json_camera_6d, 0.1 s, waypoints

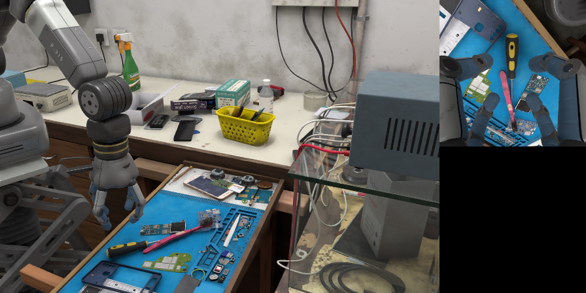R -192 127 726, -2 91 41, 36 -38 85, 53, tips 0 -36 123, 31 0 123, 0 31 123, -31 0 123. Camera 1168, -3 -90 -43
{"arm": {"position": [-0.192, 0.127, 0.726], "rotation": [-0.932, -0.163, 0.323, 0.361, -0.380, 0.852], "gripper": 0.053, "thumb": [0.000, -0.036, 0.123], "index": [0.031, 0.000, 0.123], "middle": [0.000, 0.031, 0.123], "ring": [-0.031, 0.000, 0.123]}}

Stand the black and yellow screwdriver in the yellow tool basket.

{"arm": {"position": [-0.193, 0.140, 0.730], "rotation": [-0.931, -0.161, 0.328, 0.365, -0.380, 0.850], "gripper": 0.056, "thumb": [0.000, -0.035, 0.123], "index": [0.034, 0.000, 0.123], "middle": [0.000, 0.034, 0.123], "ring": [-0.034, 0.000, 0.123]}}
